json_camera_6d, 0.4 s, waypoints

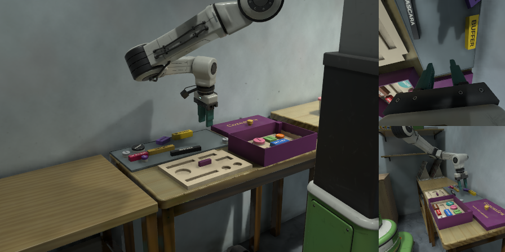R 65 -20 1440, 2 89 46, -55 -37 75, 40. Base. Camera 535, -2 -95 -31
{"arm": {"position": [0.065, -0.020, 1.440], "rotation": [-0.835, 0.269, -0.481, -0.550, -0.371, 0.748], "gripper": 0.040}, "base": [0.000, 0.000, 0.000]}

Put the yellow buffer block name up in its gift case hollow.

{"arm": {"position": [-0.026, -0.025, 1.511], "rotation": [-0.835, 0.299, -0.462, -0.550, -0.424, 0.720], "gripper": 0.040}, "base": [0.000, 0.000, 0.000]}
